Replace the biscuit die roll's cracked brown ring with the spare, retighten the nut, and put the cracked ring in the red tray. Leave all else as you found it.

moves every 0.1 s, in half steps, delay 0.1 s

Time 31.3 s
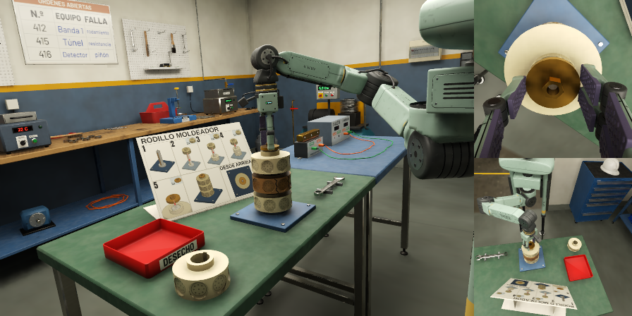C513 R524545498500600500487500599056e609513508

R501500501500380500500e500502500
R501500501500384500500e501498499
R499502501500384500500e499502501
R499502501500382500500e501496499
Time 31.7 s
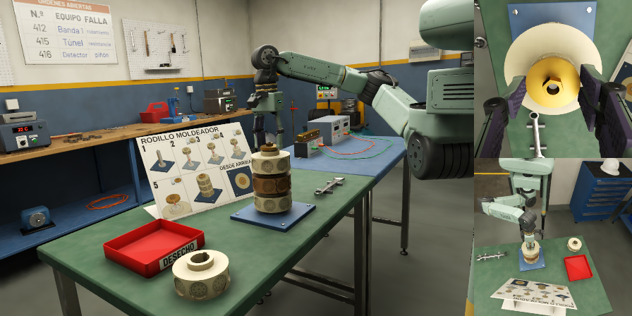C513 R524545498500600500418500557056e609513507

R499502501500382500500e499502501
R499502501500382500500e501498499
R500502500500382500500e499504501
R500502500500382500500e501498499
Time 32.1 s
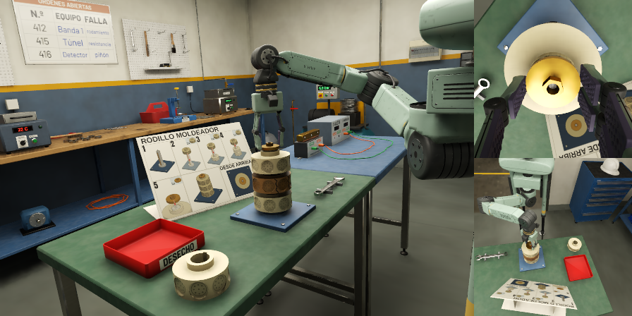C513 R524545498500600500403500477056e609512507

R500502500500382500500e501502501
R500502500500384500500e503498500
R500502500500380500500
R500502500500390500500
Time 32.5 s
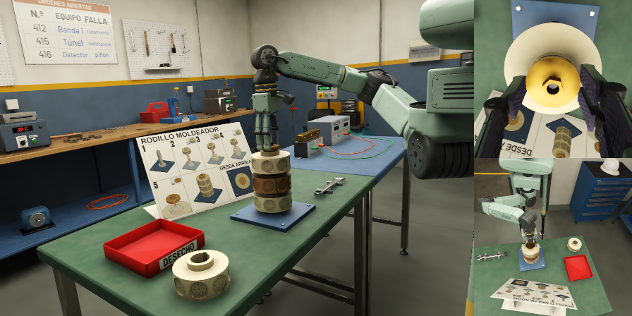C513 R524545498500600500451500413056e609512507

R500502500500428500500
hold
hold
R501502501500500500500
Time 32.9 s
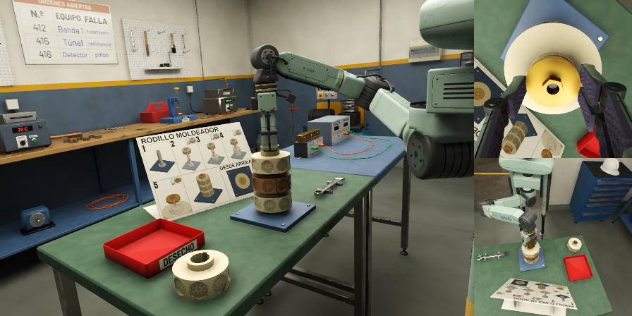C513 R524545498500600500492500400056e607516509

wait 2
R500502500500546500510e510480493
R500502500500594500500
R500500500500618500500
R500498500500618500500
